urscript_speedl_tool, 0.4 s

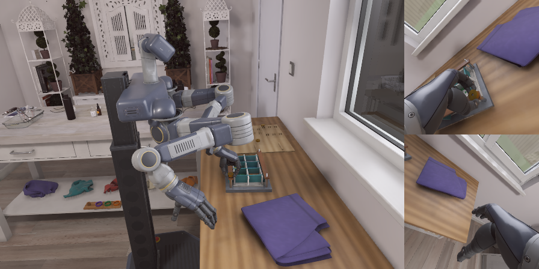R -57 553 649, 0 100 0, 99 0 -14, 96, tips 15 -12 123, 21 106 124, 4 106 125, -13 107 122, -28 104 102. L 93 662 1066, 4 100 1, -100 4 -3, 20, tips 16 -29 124, 23 -64 125, 6 -63 125, -10 -40 64, -21 -39 58. Base. Camera 755, -2 40 92, 100 5 0

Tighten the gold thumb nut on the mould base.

speedl(in_tool([0.000, 0.000, 0.000, 0.00, 0.00, 0.00]), a=5) # right
rq_move(0) # right
set_thumb([0.000, 0.000, 0.000]) # right
set_index([0.000, 0.000, 0.000]) # right
set_middle([0.000, 0.000, 0.000]) # right
set_ring([0.000, 0.000, 0.000]) # right
set_little([0.000, 0.000, 0.000]) # right
speedl(in_tool([-0.001, 0.000, 0.000, -0.02, 0.09, 2.03]), a=5) # left
rq_move(245) # left
set_thumb([0.004, -0.032, -0.017]) # left
set_index([-0.002, 0.017, -0.007]) # left
set_middle([0.000, 0.012, -0.006]) # left
set_ring([0.000, 0.000, -0.010]) # left
set_little([0.000, -0.003, -0.004]) # left
set_base([0.000, 0.000, 0.000])
